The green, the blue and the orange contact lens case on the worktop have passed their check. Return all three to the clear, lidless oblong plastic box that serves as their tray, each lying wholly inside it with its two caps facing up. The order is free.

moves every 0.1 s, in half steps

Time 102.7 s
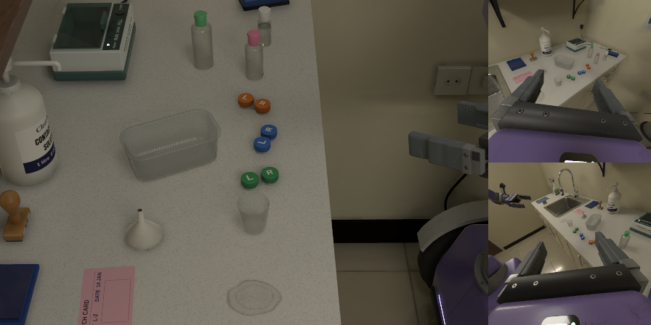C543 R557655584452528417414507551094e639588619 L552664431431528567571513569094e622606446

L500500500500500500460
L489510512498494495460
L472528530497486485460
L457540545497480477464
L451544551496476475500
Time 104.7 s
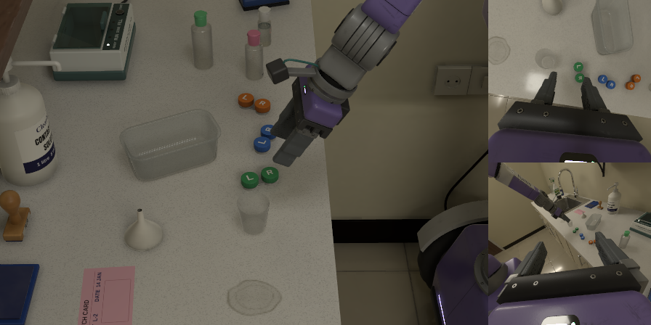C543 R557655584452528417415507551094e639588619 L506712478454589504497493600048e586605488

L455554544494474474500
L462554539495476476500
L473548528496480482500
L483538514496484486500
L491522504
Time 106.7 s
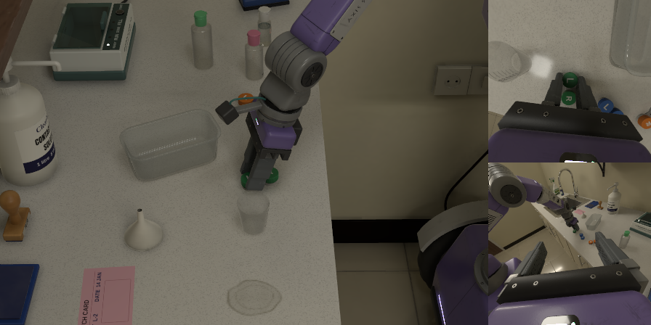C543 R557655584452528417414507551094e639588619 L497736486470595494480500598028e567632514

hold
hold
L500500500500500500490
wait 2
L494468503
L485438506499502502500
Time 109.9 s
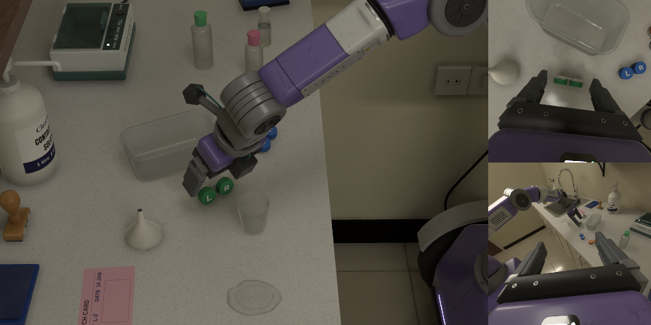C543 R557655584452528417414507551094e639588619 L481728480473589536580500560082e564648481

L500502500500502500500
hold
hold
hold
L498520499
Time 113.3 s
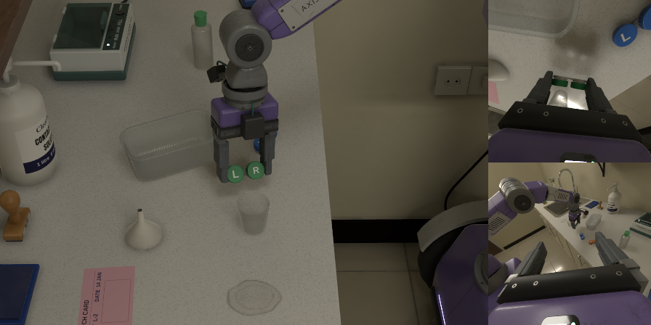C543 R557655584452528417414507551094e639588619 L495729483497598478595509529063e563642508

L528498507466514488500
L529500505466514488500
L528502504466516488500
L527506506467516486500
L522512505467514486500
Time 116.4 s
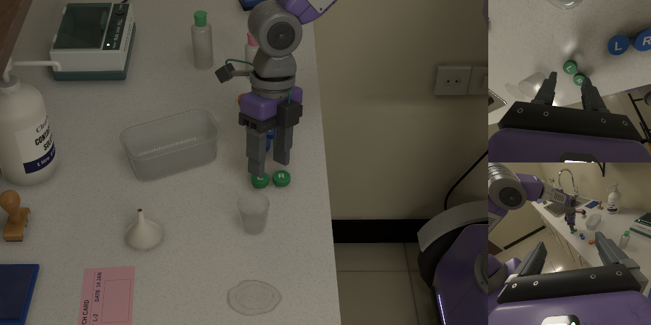C543 R557655584452528417414507551094e639588619 L504728485494597478570520569048e568633519

L500496500520474518500
L498494499522474519500
L497494501522472519500
L499494502520472518500
L500494500520472518500
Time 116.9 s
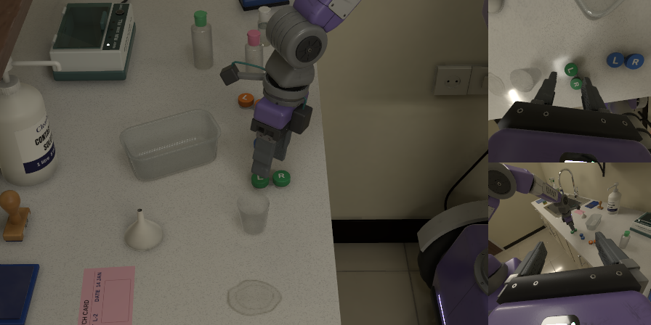C543 R557655584452528417414507551094e639588619 L504727485481598493546515588048e570625511

L499494502520472518500
L497496501520472518500
L497496501520474518500
L497496501520474518500
L497496501518476517500
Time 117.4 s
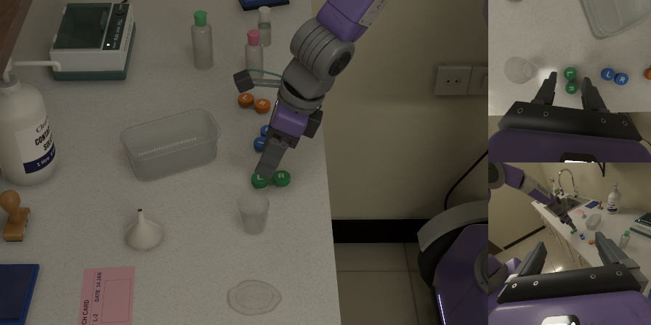C543 R557655584452528417414507551094e639588619 L503725485465593504520503598048e574618501

L498498499512484511500
L500500500
L499500502
L499500502500500500500
hold
hold
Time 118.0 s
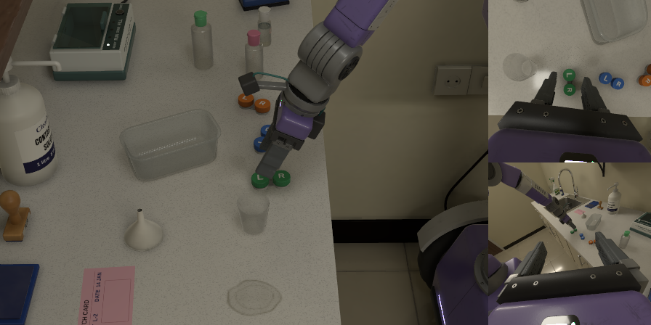C543 R557655584452528417414507551094e639588619 L503725485461592506515500599048e575617497

L495526502
L489550503
L489550503
L492534502500500500473
L497518501
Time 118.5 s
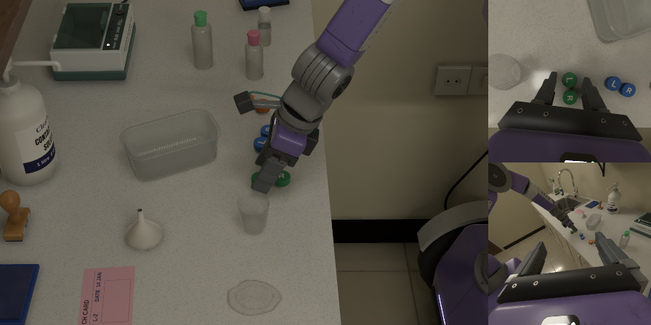C543 R557655584452528417414507551094e639588619 L501735486461592506515500599048e571624495

L499506502
hold
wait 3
L500500500500500500490
hold
hold
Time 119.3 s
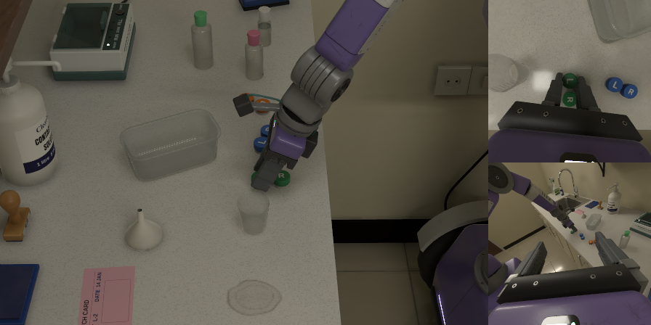C543 R557655584452528417414507551094e639588619 L500735486461592506515500599028e570624495

L500466500
L497434501500502500500
L487422507496508503500
L474430510491516504500
L458450513485524506500
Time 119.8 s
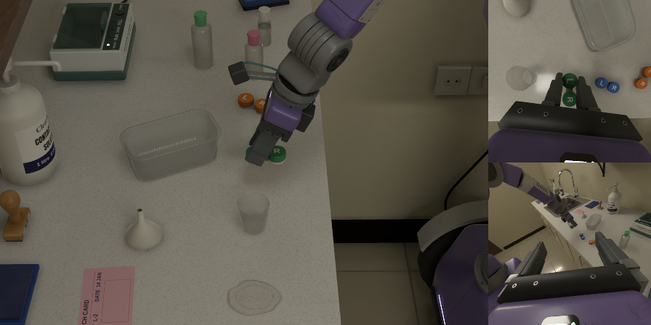C543 R557655584452528417414507551094e639588619 L498720487460591506521503598028e575617500

L449472517482530508500
L444486522479532509500
L443490523481532510500
L443492523481532510500
L444492522481532510500
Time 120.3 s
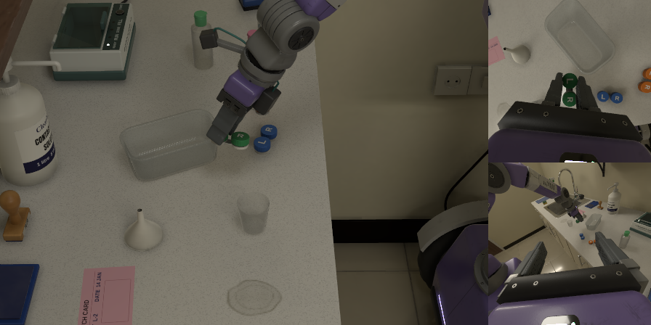C543 R557655584452528417414507551094e639588619 L483716493454589502548523585028e571622506

L443492523482534508500
L443492521482534508500
L443492521481532510500
L444492522481532510500
L443494523481532510500
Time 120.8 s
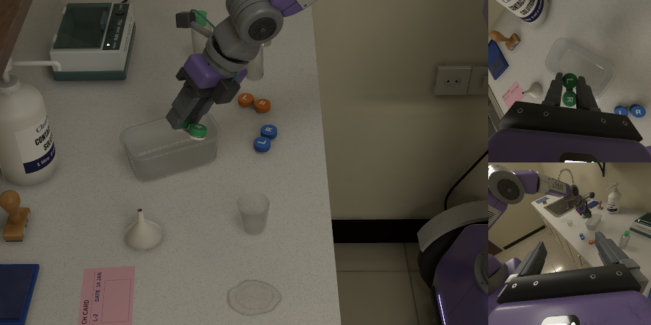C543 R557655584452528417414507551094e639588619 L468713499448585502568541561028e566633508

L444498522483532511500
L451506518483530509500
L464516512484526507500
L479514509490516506500
L491506504496508503500
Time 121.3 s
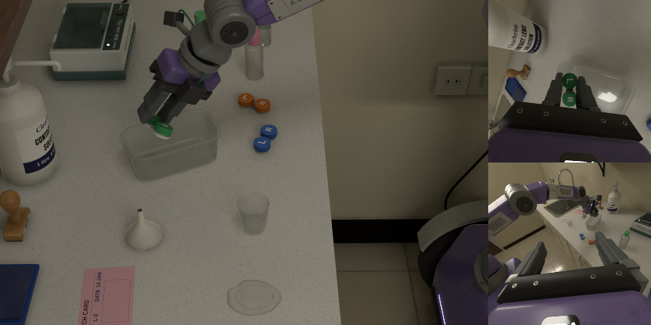C543 R557655584452528417414507551094e639588619 L457716503442582503577553536028e562646507

L497500501
L498500499
hold
hold
hold
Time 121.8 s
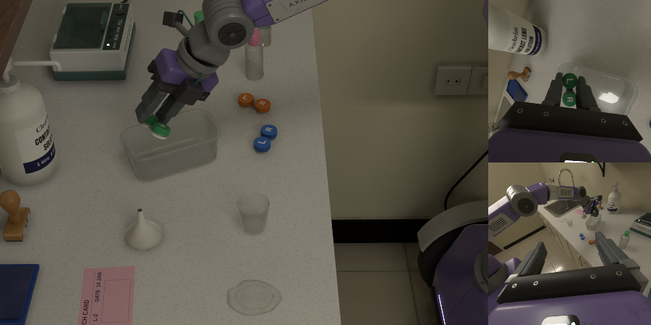C543 R557655584452528417414507551094e639588619 L456716503442582504577553535028e562647506

L501508503502504501500
L501518503502510501500
L497530501
L492538498
L490542497
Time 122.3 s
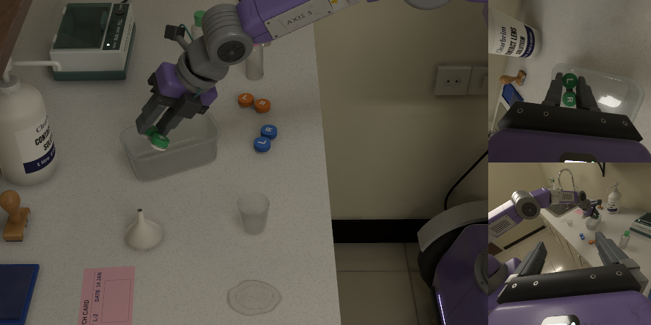C543 R557655584452528417414507551094e639588619 L455723504442581507579553532028e561652504

L492540498
L495540497
L498536499
L500526500
L499514502502500501510
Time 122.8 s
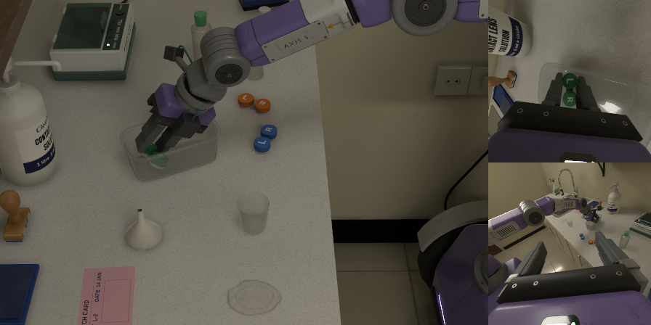C543 R557655584452528417414507551094e639588619 L454732503442581507578553532028e560662503

L500508500500500500506
hold
hold
L500500500
hold
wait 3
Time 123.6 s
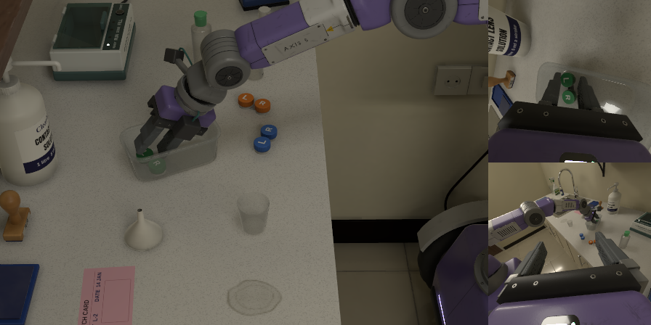C543 R557655584452528417414507551094e639588619 L454732503442581507579553532034e560663503

L515478497502508497500
L532454495502516492500
L540442497503524486500
L542448498504530481500
L541452496504532481500
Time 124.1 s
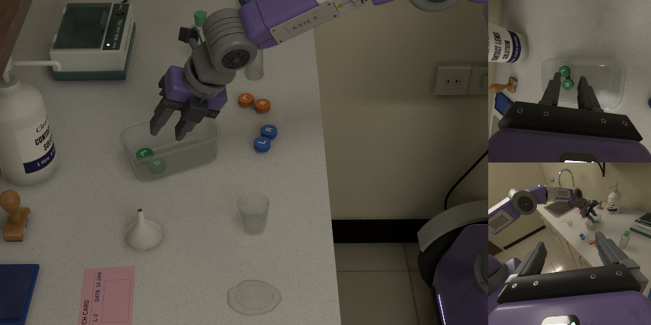C543 R557655584452528417414507551094e639588619 L463720502454587519588544516034e561649498

L544456499504532480500
L553466504504534480500
L559478510504534480514
L561496513503534479500
L561510518503534479500
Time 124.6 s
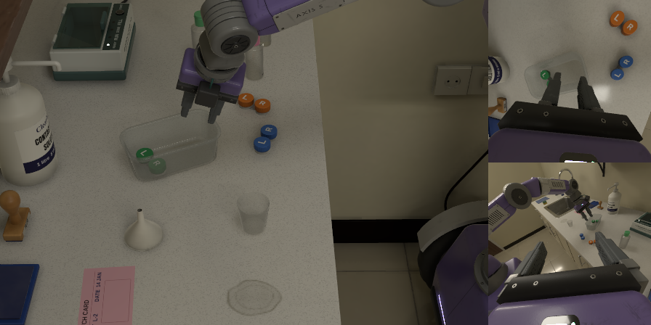C543 R557655584452528417414507551094e639588619 L478715505478592533596527488034e563643493

L560516520504532480500
L562516521504532481500
L562516521504534481500
L561518522504534480500
L559520521503532479500
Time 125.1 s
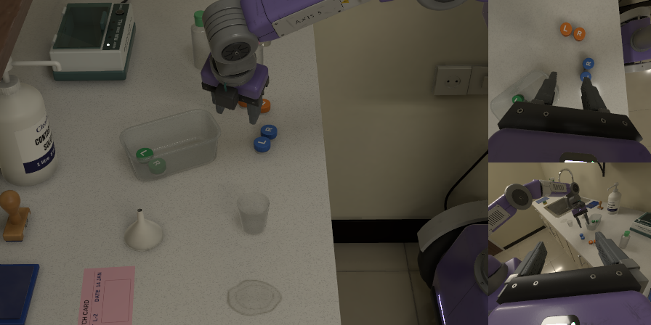C543 R557655584452528417414507551094e639588619 L494719510506592538591511460048e563644493

L556522519502532480500
L548526517504530481500
L535528515504526484500
L520522509501516489500
L509510505500506496500
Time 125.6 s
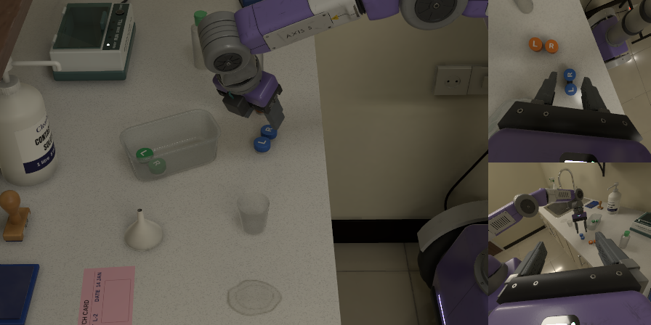C543 R557655584452528417414507551094e639588619 L504725514527589536581500441048e561654496

L503502502
hold
hold
hold
L504526505500502500500
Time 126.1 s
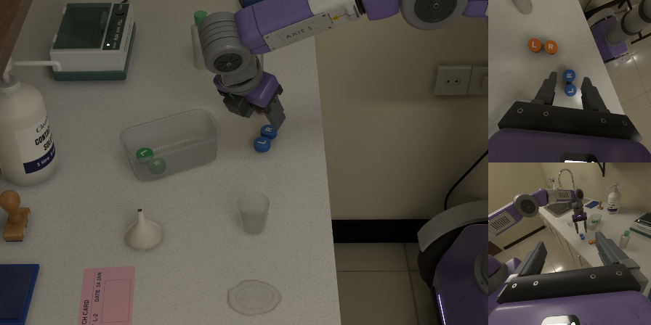C543 R557655584452528417414507551094e639588619 L504726514527589537581500441048e561654496

L509550509500504500500
L509552509
L503534506500500500473
L501518503
hold
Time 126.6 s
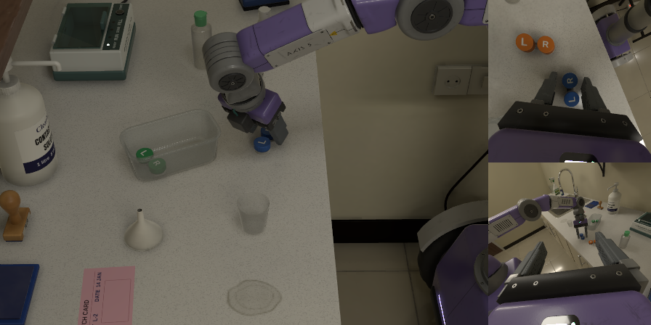C543 R557655584452528417414507551094e639588619 L505735516527589536580500440048e560659497

L500502500
hold
hold
hold
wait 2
L497466501500500500490
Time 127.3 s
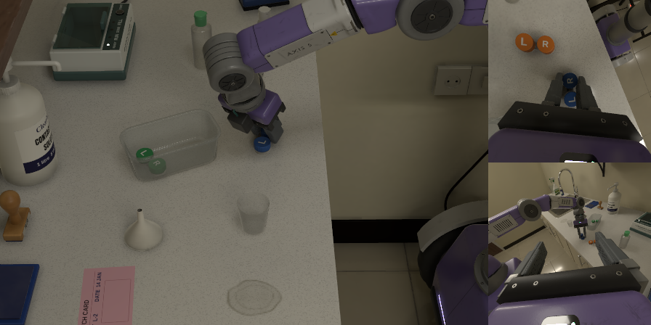C543 R557655584452528417414507551094e639588619 L505735516528589536580500440028e560659497

L494436499500498500500
L481432496499486506500
L472450493499472511500
L460462489499466513500
L451474489499464513500
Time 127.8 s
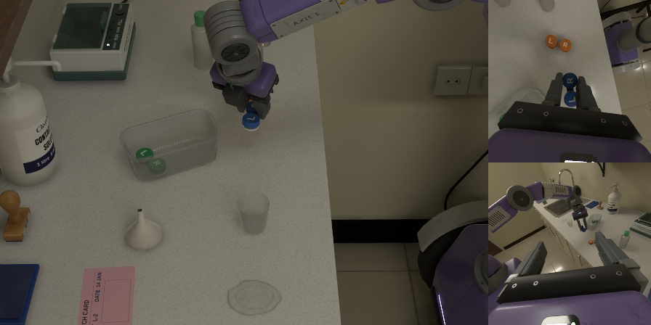C543 R557655584452528417414507551094e639588619 L498720514512591540590506457028e562646495

L445484488497464514500
L445488488497466514500
L445488488498466515500
L443488487498464515500
L443488487498464515500
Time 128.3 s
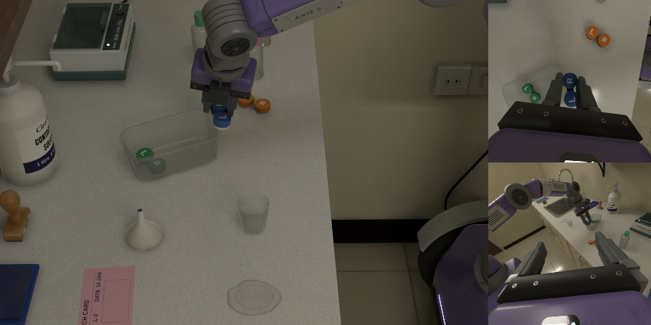C543 R557655584452528417414507551094e639588619 L483717511487592538598518489028e563644494

L445488488497464514500
L445488488497464514500
L445488488498466515500
L445490488498466515500
L445494488497464514500
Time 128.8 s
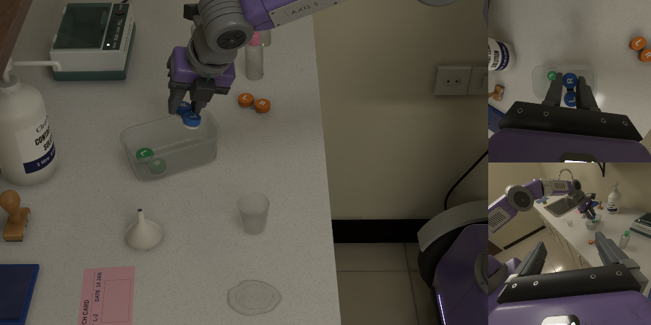C543 R557655584452528417414507551094e639588619 L468714508464589528593531520028e562645496

L453502490497466514500
L464512491498472512500
L478512495498482508500
L489506499500492504500
L497502498
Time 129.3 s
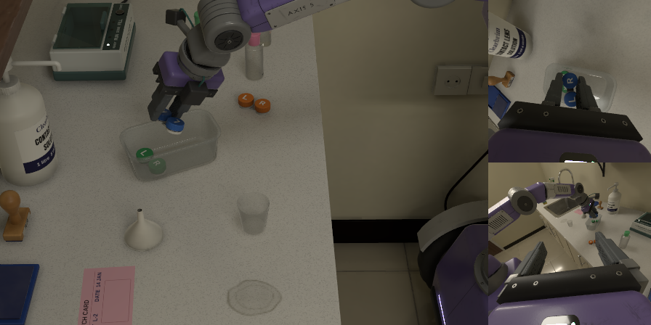C543 R557655584452528417414507551094e639588619 L461716506453586519585538536028e561648500

hold
L500500500
hold
L500504500
L500522500
L500544500
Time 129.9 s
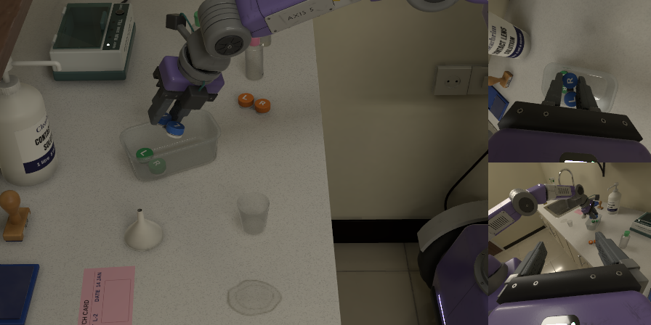C543 R557655584452528417414507551094e639588619 L461719506453586519585538536028e561650500

L498554499
L498554499
L498546499
L500538500
L500526500
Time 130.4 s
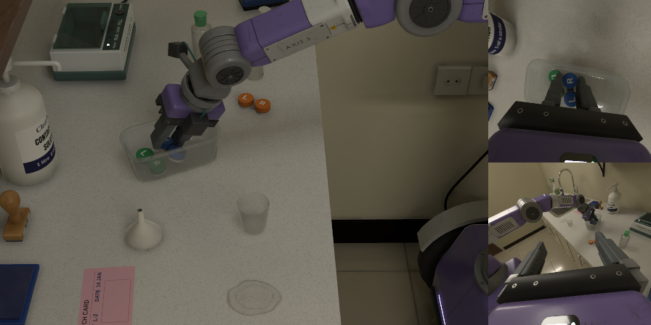C543 R557655584452528417414507551094e639588619 L461732506453586519585538536028e560659499

L500516500500500500510
L500506500500500500506
L500504500
hold
hold
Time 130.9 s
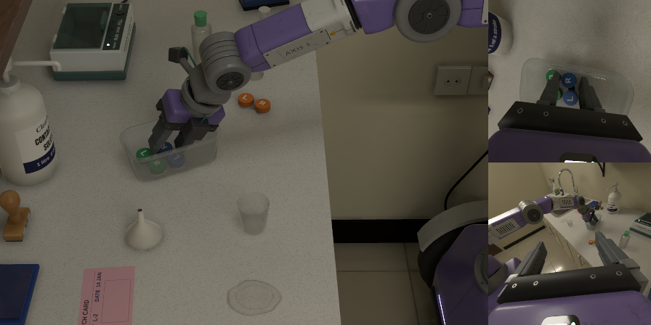C543 R557655584452528417414507551094e639588619 L461733506453586519585538536034e560662499

hold
hold
hold
L513474493
L529446489e508396502
L542422487e521374503
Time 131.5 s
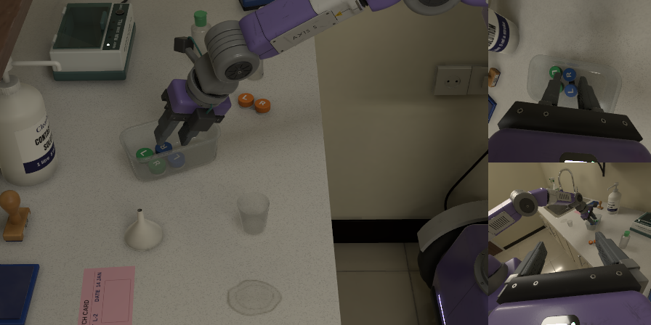C543 R557655584452528417414507551094e639588619 L465726504453586519585538536034e561650499

L551422490501498498500
L557440513504492489500
L564468540506486481514
L564498565508482477500
L557518578509480475500
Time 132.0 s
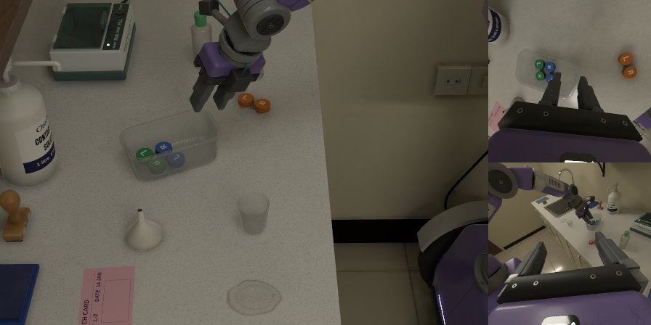C543 R557655584452528417414507551094e639588619 L481716513462591519585525547035e568627505

L556530581509480475500
L554532580508482477500
L550528576507484479500
L546526569506484481500
L538520555507486483500
